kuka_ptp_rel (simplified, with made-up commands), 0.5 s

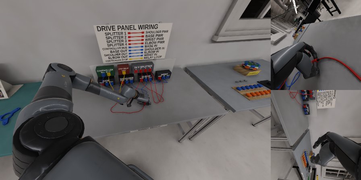R joints -31 74 28 137 44 -37 -15, 523 -392 283, 66 -41 -63, 64 75 19, 17, tips 16 23 123, 26 69 125, 6 44 75, -13 40 67. L joints 60 77 -101 106 13 -1 46, 551 202 1, 26 0 -97, -49 86 -13, 1, tips 17 -34 106, 25 -58 108, 6 -45 64, -14 -43 57. Torso joints 691. Base. Head 30 44. Camera 121 41 600, 62 36 -70, 50 -86 0

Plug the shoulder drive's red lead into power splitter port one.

R: PTP_REL {A1 0.01, A2 -0.01, A3 0.04, A4 0.09, A5 -0.05, A6 -0.09, A7 0.06}
R: GRIP(16.7)
L: PTP_REL {A1 -14.35, A2 -0.22, A3 15.04, A4 1.32, A5 -8.04, A6 -4.89, A7 -2.89}
L: GRIP(0.0)
L: SET_thumb({thumb_x -0.2, thumb_y -1.0, thumb_z 0.3})
L: SET_index({index_x 0.0, index_y 1.1, index_z -0.4})
